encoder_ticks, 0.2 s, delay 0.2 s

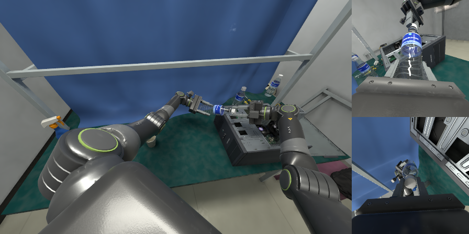R joints 62 0 38 -109 81 -150, 690 75 273, -1 91 -41, -30 -39 -87, 30. L joints 45 25 39 101 -83 65, 690 210 208, 26 -95 -19, -91 -17 -37, 57. Torso joints 745. Camera 123 50 707, 56 42 -71, 60 -80 0
2751,2045,2483,811,2970,338,30,2555,2329,2491,3195,1100,2785,57,745

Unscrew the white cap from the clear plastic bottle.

2746,2049,2496,810,2974,246,25,2555,2329,2491,3195,1100,2785,54,745
